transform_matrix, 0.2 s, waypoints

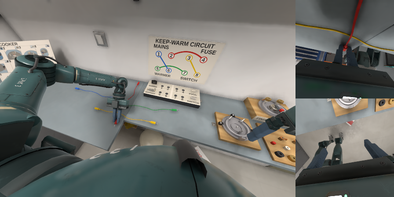R 304 -286 1128, 0 0 -100, 0 -100 0, 110. L 326 281 921, -67 -7 -74, 11 -99 0, 13. Base. Head 18 47. Camera 105 24 1408, 65 21 -73, 31 -95 0
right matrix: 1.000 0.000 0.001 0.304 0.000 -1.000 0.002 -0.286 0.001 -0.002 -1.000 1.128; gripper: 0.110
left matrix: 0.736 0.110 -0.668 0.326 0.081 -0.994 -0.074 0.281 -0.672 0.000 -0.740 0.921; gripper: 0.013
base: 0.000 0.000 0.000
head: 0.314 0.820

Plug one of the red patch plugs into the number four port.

right matrix: 1.000 0.000 0.000 0.304 0.000 -1.000 0.001 -0.286 0.000 -0.001 -1.000 1.129
left matrix: 0.740 0.111 -0.664 0.325 0.084 -0.994 -0.073 0.282 -0.668 -0.002 -0.745 0.917; gripper: 0.000
head: 0.311 0.818
